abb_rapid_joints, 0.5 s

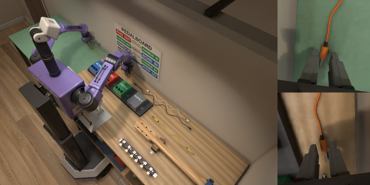R joints 107 -15 16 57 2 -59 137, 592 -44 889, 0 0 -100, 100 -7 0, 22. L joints 101 41 31 51 -28 -57 92, 626 483 892, 17 -1 -99, -98 6 -17, 22. Torso joints 822. Base. Camera -233 -911 2214, 45 40 -80, 66 -75 -1
T_ROB_R: MoveAbsJ [106.8,-14.6,15.6,57.3,1.7,-58.8,137.2], vmax, fine, tool0;
T_ROB_R: g_MoveTo 22.0;
T_ROB_L: MoveAbsJ [100.7,41.3,31.0,51.2,-27.7,-57.2,92.4], vmax, fine, tool0;
T_ROB_L: g_MoveTo 22.3;
Set_torso [822.0];
Set_base [0.0,0.0,0.0];

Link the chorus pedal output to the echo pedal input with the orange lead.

T_ROB_R: MoveAbsJ [102.4,-15.1,14.5,54.2,0.7,-57.2,136.7], vmax, fine, tool0;
T_ROB_L: MoveAbsJ [94.9,39.1,32.9,45.8,-25.9,-56.0,89.9], vmax, fine, tool0;
Set_torso [821.1];
